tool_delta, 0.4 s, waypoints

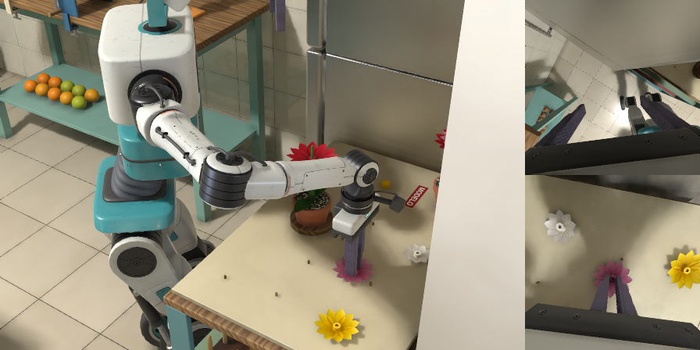R 168 1038 1144, 0 100 0, -54 0 -84, 15. L 18 735 1834, 0 100 0, 12 0 -99, 128. Base. Camera 1890, -2 57 82, 100 3 0

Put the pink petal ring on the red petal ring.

R496497461500500500496 L500500500 B499500500
